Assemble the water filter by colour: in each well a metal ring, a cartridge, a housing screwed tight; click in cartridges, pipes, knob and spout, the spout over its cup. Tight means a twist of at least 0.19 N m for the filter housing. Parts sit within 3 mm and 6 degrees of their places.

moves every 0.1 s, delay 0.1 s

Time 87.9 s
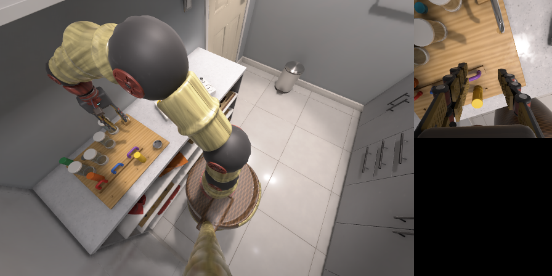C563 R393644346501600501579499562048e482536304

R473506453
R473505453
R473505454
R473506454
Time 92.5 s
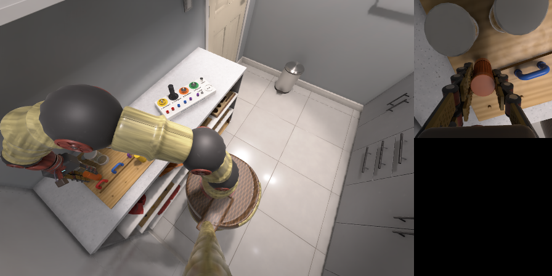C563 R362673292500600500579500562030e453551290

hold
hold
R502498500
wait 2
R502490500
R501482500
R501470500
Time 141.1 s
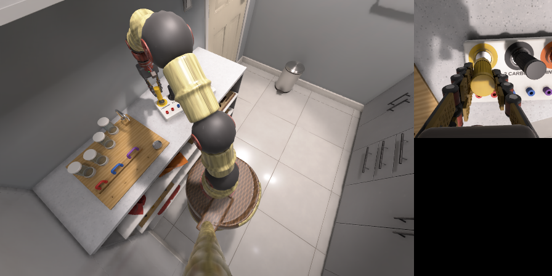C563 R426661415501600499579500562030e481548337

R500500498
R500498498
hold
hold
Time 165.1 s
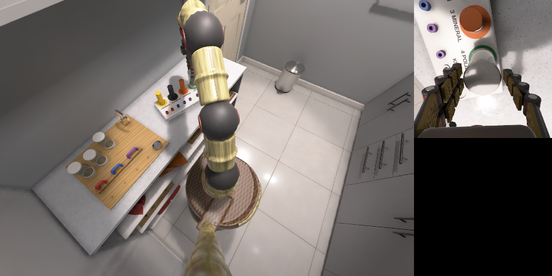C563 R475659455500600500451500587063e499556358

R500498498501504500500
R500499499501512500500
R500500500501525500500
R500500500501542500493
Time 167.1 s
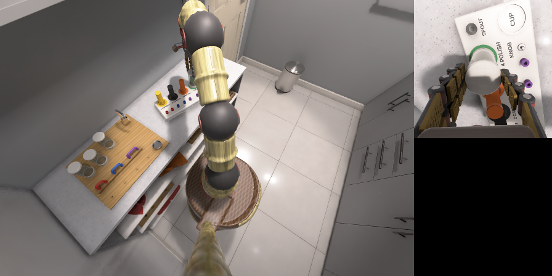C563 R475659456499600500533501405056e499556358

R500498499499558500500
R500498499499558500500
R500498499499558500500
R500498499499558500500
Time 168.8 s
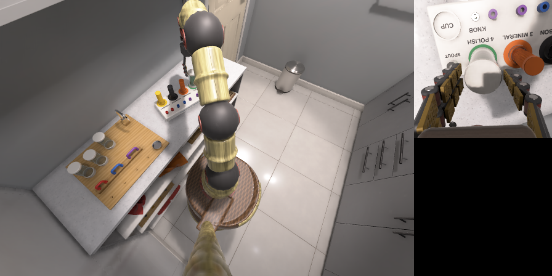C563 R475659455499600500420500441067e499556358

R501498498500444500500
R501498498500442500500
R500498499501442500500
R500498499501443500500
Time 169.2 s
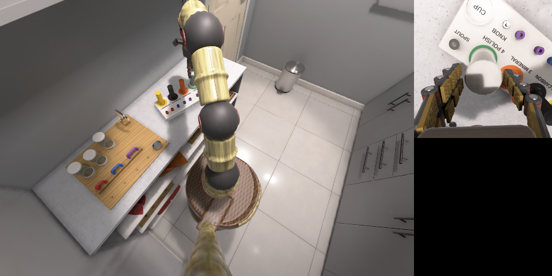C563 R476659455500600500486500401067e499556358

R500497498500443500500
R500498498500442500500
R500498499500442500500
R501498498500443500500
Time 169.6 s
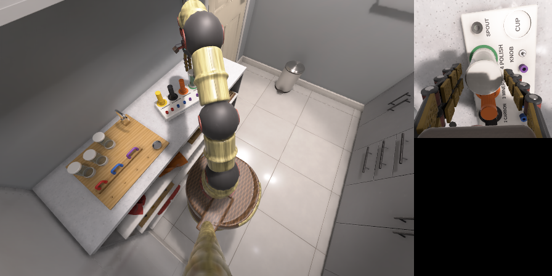C563 R475659455500600500564500423067e499556358

R501498498500443500500
R501498498500443500500
R500498499500442500500
R500498499500442500500
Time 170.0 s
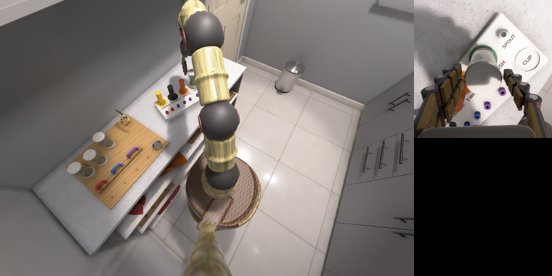C563 R476659455500600500600500494067e499556358

R500498499500442500500
R500498498500443500500
R500498498501443500500
R500498498501443500500
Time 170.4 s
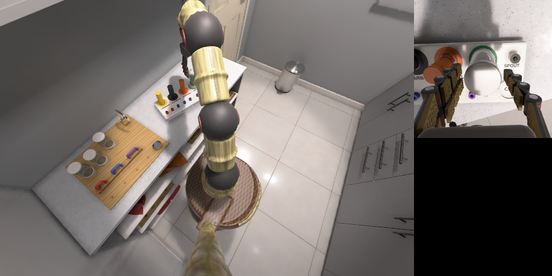C563 R475659455500600500572500570067e499556358

R501498499500442500500
R501498499500442500500
R500499499500443500500
R500498498500446500485
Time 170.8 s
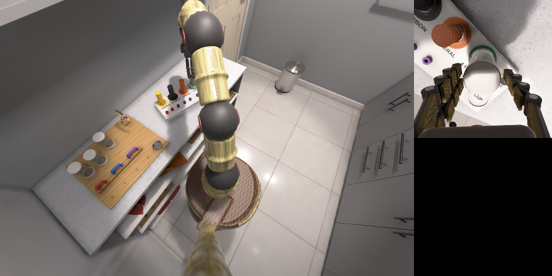C563 R476659455500600500497500600067e499556358

R500498498500462500500
R500498499500480500500
R500498499500492500500
hold
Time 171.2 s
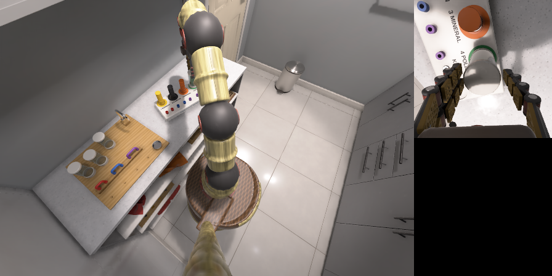C563 R475659455500600500452500588063e499556358

hold
R500498500501502501500
R500499500501508501500
R500500500501518500493
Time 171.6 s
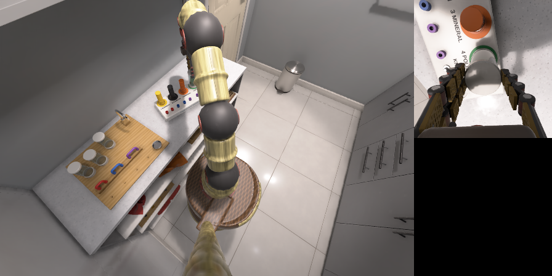C563 R475659455500600499452500588056e499556359

R500500500501534500504
R500500500501549500500
R500500500501556500500
R500500500501558500500
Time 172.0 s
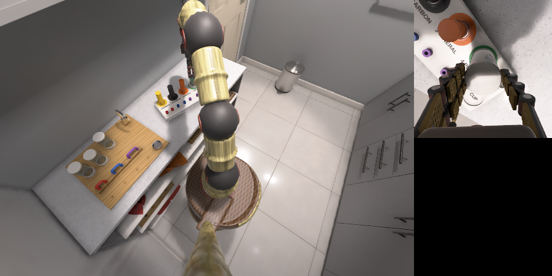C563 R475659455500600499503501600056e499557359

R500500499501558500500
R500500499501558500500
R500500499500558500500
R500499499500559499500
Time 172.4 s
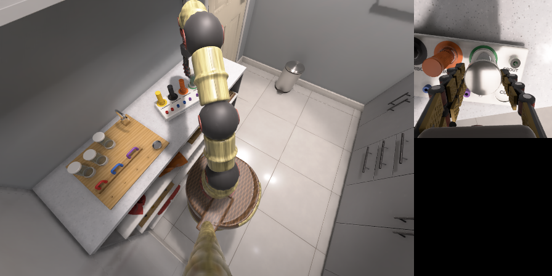C563 R475659455499600500575501566056e499556359

R500499499500559499500
R500499499500558499500
R500499499500558499500
R500499499500558499500
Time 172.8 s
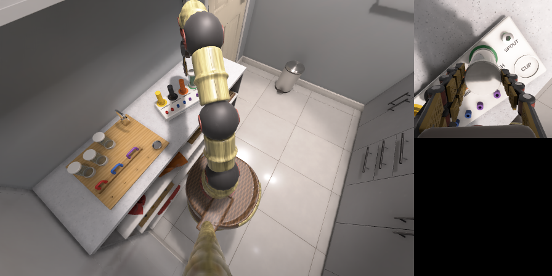C563 R475659455499600500599501490056e499556358

R500499499500558499500
R500499499500558499500
R500499499500558499500
R500499499500558499500
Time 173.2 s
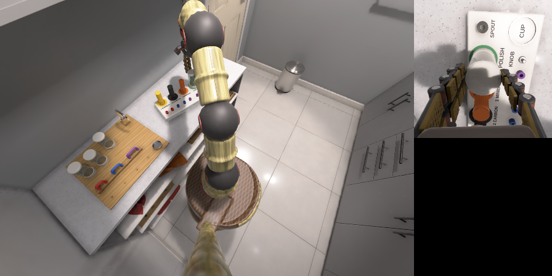C563 R475660455499600500560501420056e499556358

R500499499499558500500
R500498499499558500500
R500498499499558500500
R500498499499559500500
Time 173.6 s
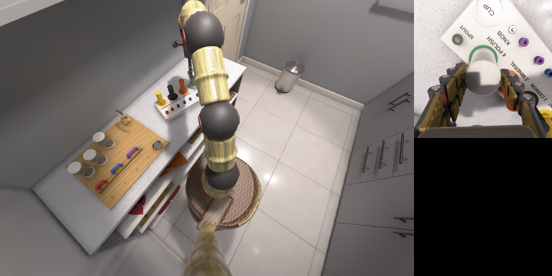C563 R475660455500600501483501401056e499556358

R500498499499559500500
R500498500499555500511
R500498500499541500500
R500498500499525501500
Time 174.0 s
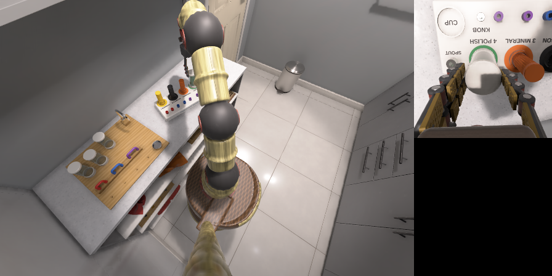C563 R476660455500600501418501442056e499556358

R500498500500511501500
R500498500500504501500
hold
hold
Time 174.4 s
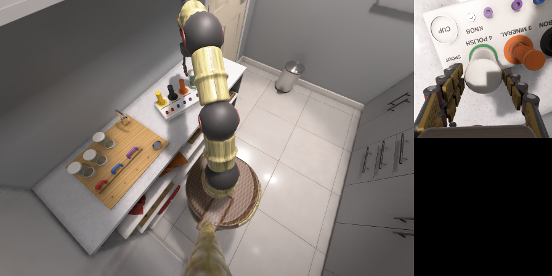C563 R476660456500600501411500455067e499556358

R500497497
hold
hold
hold
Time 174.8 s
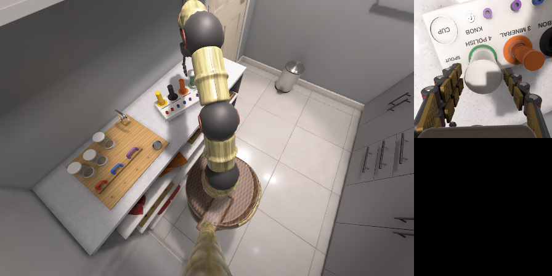C563 R475660455500600500411500455067e499556358

hold
R500498499500492500500
R500498498500482500500
R500498498500467500500
R501498498500453500500
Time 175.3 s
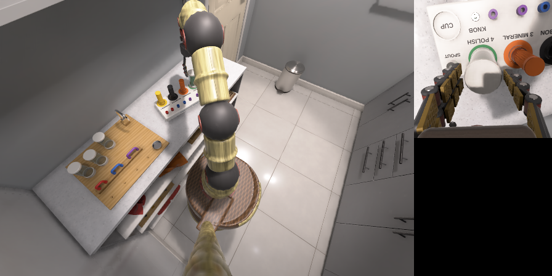C563 R475660455500600500420500440067e499556358

R501498499500446500500
R501498499500445500500
R500498499501445500500
R500498498501445500500
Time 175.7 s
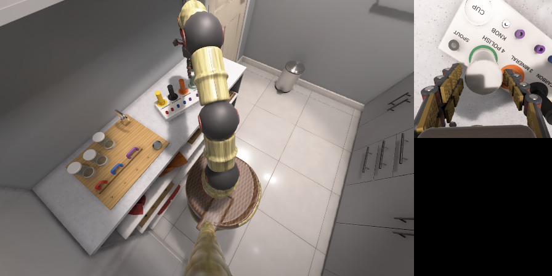C563 R476660455500600500483500401067e499557358

R500498498500445500500
R500498498500444500500
R500498499500444500500
R501498498500445500500
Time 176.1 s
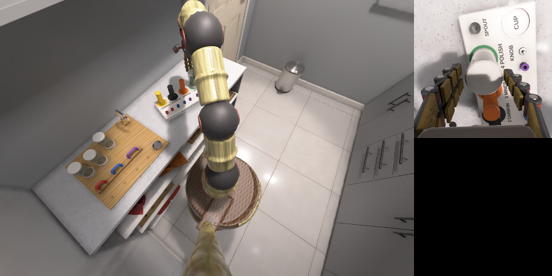C563 R475660455500600500559500419067e499556358

R501498498500445500500
R501498498500445500500
R500498499500445500500
R500498499500445500500
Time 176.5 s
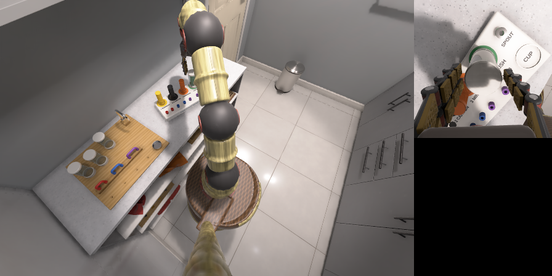C563 R476660455500600500599500485067e499556358

R500498499500444500500
R500498498500444500500
R500498498500445500500
R501498498500445500500
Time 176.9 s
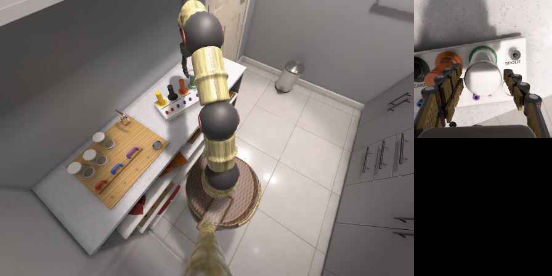C563 R475660455500600500579500561067e499556358

R501498499501445500500
R500498499501445500500
R500498499500445500500
R500498498500444500500
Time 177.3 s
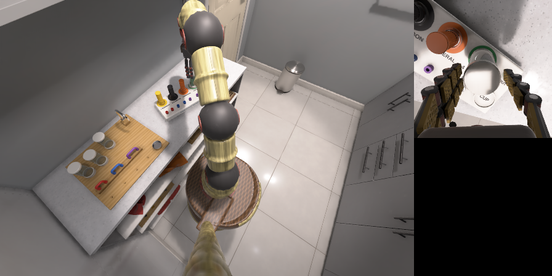C563 R475660455500600500513500599067e499556358

R500498499500444500500
R500498498500445500500
R501498498500445500500
R501498498500448500485
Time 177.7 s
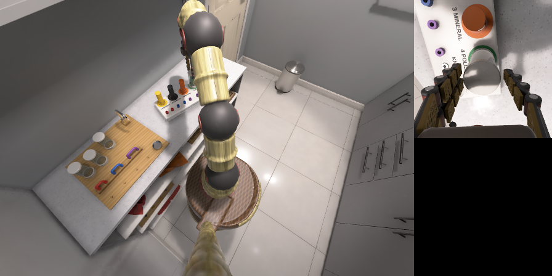C563 R475660455500600500438500578067e499556358

R500498499500463500500
R500498499500480501500
hold
R501498498501498500500
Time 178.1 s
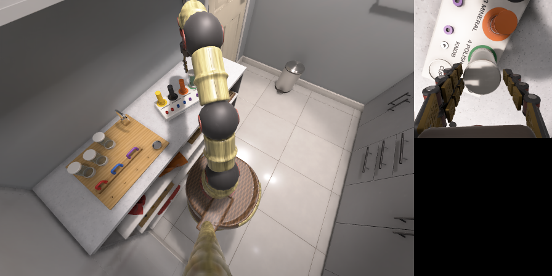C563 R475660455500600500409500542062e499557358

hold
R499498498500501500500
R499499498500508500500
R500500498500518500494
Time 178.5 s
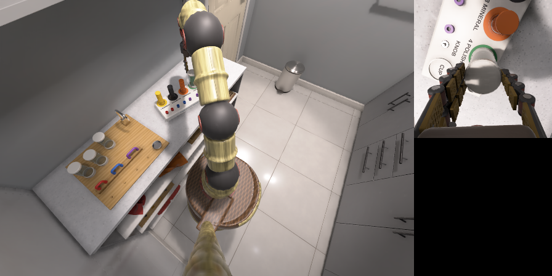C563 R475660455500600500410500543056e499556358

R500501498500534500500
R499501499500549500500
R499500499500556500500
R499500499500558500500
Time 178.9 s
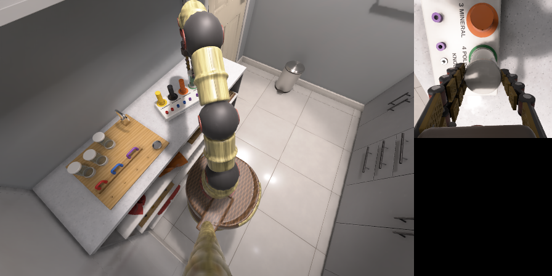C563 R475660455500600500444500583056e499556358

R499500499500558500500
R499500499500558501500
R499500499500558501500
R499500500500558500500
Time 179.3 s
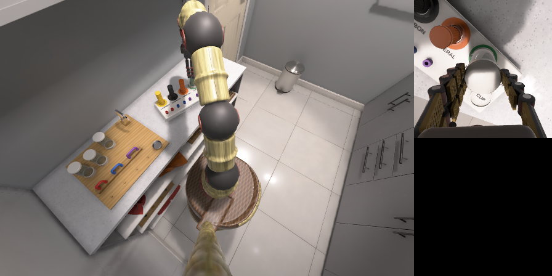C563 R475660455500600500522500597056e498556359

R499500500500558500500
R499500500500558501500
R499500500500558501500
R499500500501558500500
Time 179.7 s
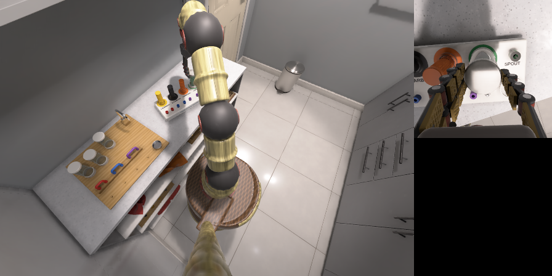C563 R475660455500600500587500550055e499557359

R499500501501558500500
R499499501501558500500
R500499501501558500500
R500499501501558500500
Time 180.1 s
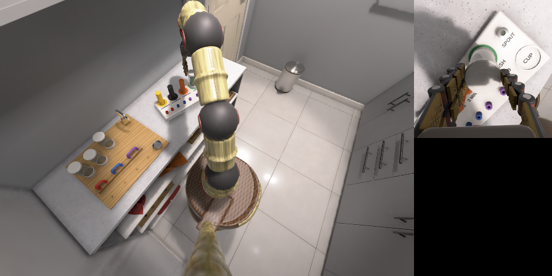C563 R475660455500600500596500471055e498557359

R500499501501558500500
R500499500500558500500
R501499500500558500500
R501499500500558500500
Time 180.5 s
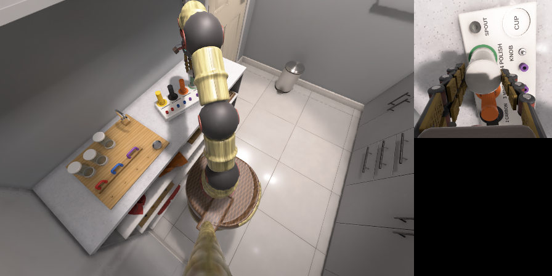C563 R475660455499600500544500410055e499557359

R501499500500558500500
R501499500500556500500
R501499499500544500500
R500498500500529499500
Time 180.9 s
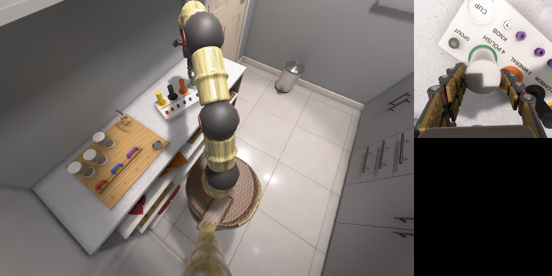C563 R475660455499600500471500404057e499557359

R500498499500516500500
R500498500500509500500
hold
hold
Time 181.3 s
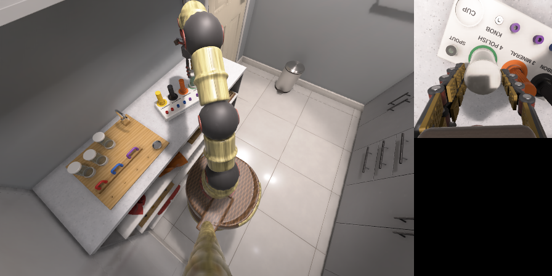C563 R475660455500600500457500410056e499557359

R500499500500503500500
R500499500500502500511
R500499500500501500500
hold
R500500500501500500500
R500499499
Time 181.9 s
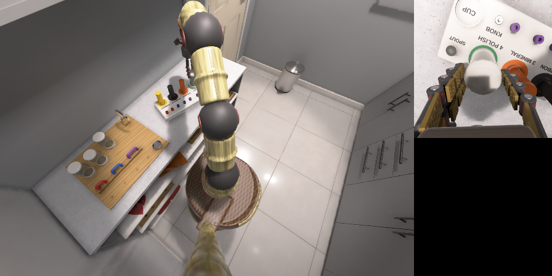C563 R475661456500600500457500410060e499557359

hold
hold
hold
hold
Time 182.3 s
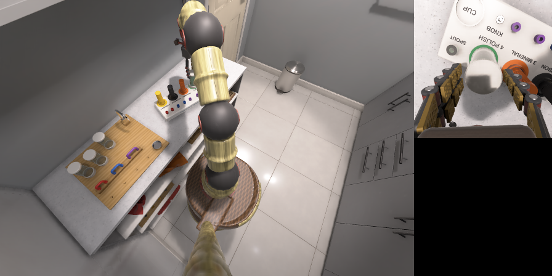C563 R475660455500600501457501410067e499556358

R500491499
R500483498
R498477496
R495477493500500500507
R492482491500498500500
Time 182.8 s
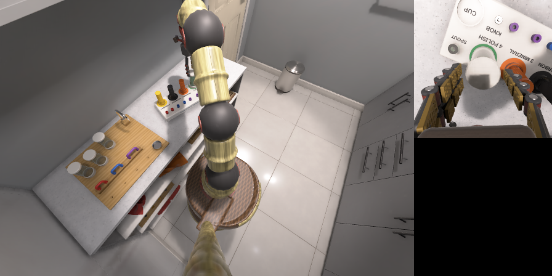C563 R475656455500600501457501410067e499555356

R490489489500496500500
R487495485499491500500
R482495481499487500500
R476495476500483500500
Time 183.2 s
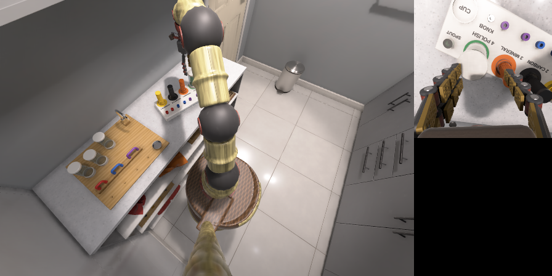C563 R471651451500600500463500407072e498552353

R471495470500481501500
R468496467500480501500
R467497466500481500500
R467498466500481500500
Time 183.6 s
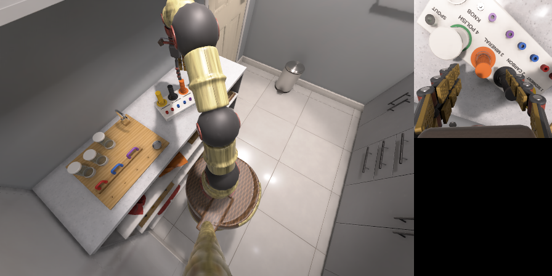C563 R459650440500600500488500401074e494548346

R467497467499480500500
R467496467499480500500
R467497466499481500500
R467497466500481501500
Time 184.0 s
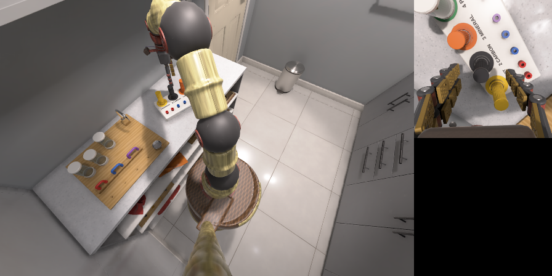C563 R446649427501600500517500401074e490544338

R467497466500480501500
R467496467500480501500
R467496467499481500500
R467497467499481500500
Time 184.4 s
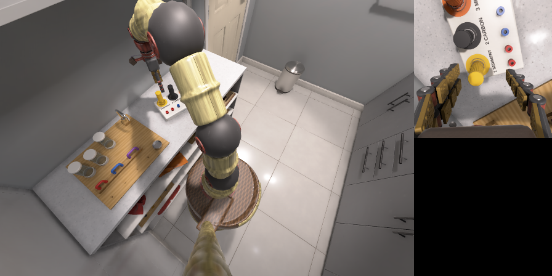C563 R432649413500600501544501410074e487542331

R466497466499480500500
R467497466500480501500
R467497467500481501500
R468497467499481501500
